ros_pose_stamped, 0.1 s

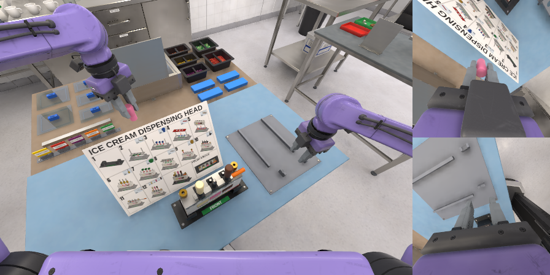R 420 -321 176, 0 0 -100, -96 -29 0, 37. L 479 226 327, -6 -10 -99, -86 51 0, 24. Base. Head 0 55. Camera 122 0 694, 58 0 -82, 0 -100 0
right_pose: {position: {x: 0.4199, y: -0.3207, z: 0.1764}, orientation: {x: 0.802, y: -0.597, z: 0.001, w: 0.001}}
right_gripper: {position: 0.0370}
left_pose: {position: {x: 0.4788, y: 0.2259, z: 0.3269}, orientation: {x: 0.494, y: -0.868, z: 0.028, w: 0.048}}
left_gripper: {position: 0.0240}
base: {forward: 0.0000, left: 0.0000, turn_left: 0.000}
head: {pan: 0.001, tilt: 0.958}

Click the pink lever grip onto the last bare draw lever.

right_pose: {position: {x: 0.4201, y: -0.3205, z: 0.1764}, orientation: {x: 0.802, y: -0.597, z: 0.001, w: 0.001}}
left_pose: {position: {x: 0.4462, y: 0.1751, z: 0.3170}, orientation: {x: 0.586, y: -0.808, z: 0.033, w: 0.048}}
left_gripper: {position: 0.0000}
base: {forward: 0.0003, left: 0.0000, turn_left: 0.000}
head: {pan: 0.001, tilt: 0.955}
